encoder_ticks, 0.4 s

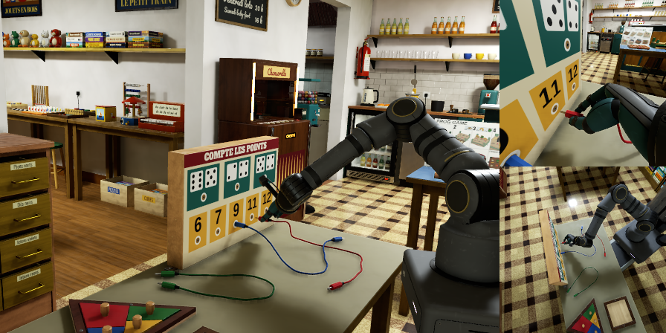R joints 64 56 55 107 60 -69 0, 523 -275 65, 63 -24 -74, -36 -93 -1, 2, tips 17 28 105, 17 48 106, 6 38 53. Torso joints 484. Base. Camera 344 947 457, 18 -96 -19, -98 -20 4
2775,2689,2670,3263,2730,1268,2045,2,17,28,105,17,48,106,6,38,53,484,0,0,2048

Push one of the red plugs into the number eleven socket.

2769,2697,2661,3260,2701,1265,2078,0,19,43,99,16,33,100,6,37,54,484,0,0,2048
